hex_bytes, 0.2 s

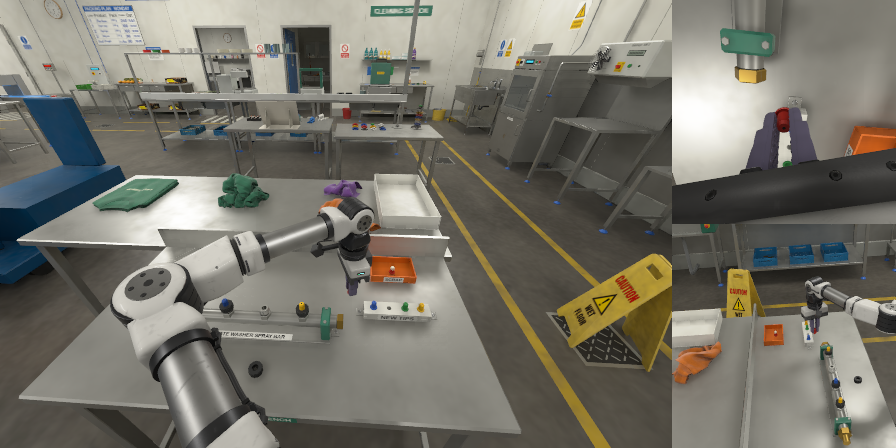R 40 503 456, 0 100 1, -26 -1 96, 13. Base. Camera 633, 0 55 83, 100 0 0

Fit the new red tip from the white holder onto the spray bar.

A2F8457697FD80977DFFF800800800
